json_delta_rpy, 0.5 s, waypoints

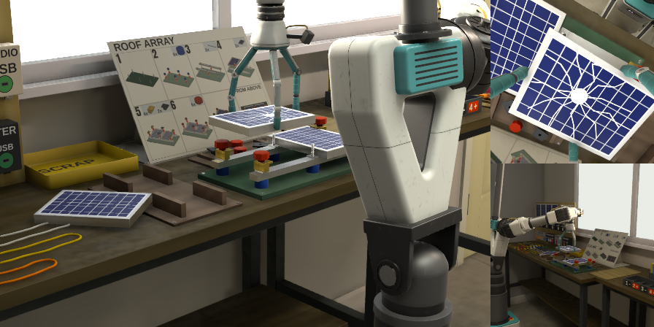R 540 -210 122, 0 0 -100, 5 100 0, 148, tips 0 -75 201, 71 43 200, -71 43 200. Base. Camera -681 981 525, 71 -65 -29, -68 -74 0

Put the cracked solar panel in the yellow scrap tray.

{"arm": {"position": {"x": -0.5, "y": -2.7, "z": 1.0}, "rotation": {"roll": 0.2, "pitch": 0.0, "yaw": 0.2}, "grip": 0.76, "thumb": {"thumb_x": -1.0, "thumb_y": 13.2, "thumb_z": 1.2}, "index": {"index_x": -37.0, "index_y": -12.0, "index_z": 3.0}, "middle": {"middle_x": 35.8, "middle_y": -12.6, "middle_z": 3.0}}, "base": {"forward": 8.9, "left": 29.4, "turn_left": 0.0}}
